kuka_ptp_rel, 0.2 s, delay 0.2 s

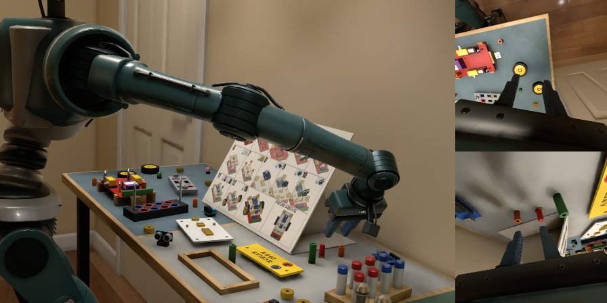R joints 77 56 -101 48 -40 74 -104, 524 -417 66, 9 61 -79, -99 15 1, 31. L joints 94 101 -83 128 -84 99 4, 281 418 223, 0 0 -100, 39 92 0, 41. Torso joints 407. Base. Camera -273 -1329 471, 48 85 -20, 87 -48 5

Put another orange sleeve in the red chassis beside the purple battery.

R: PTP_REL {A1 -0.17, A2 -0.38, A3 0.08, A4 -0.60, A5 0.06, A6 0.12, A7 -0.17}
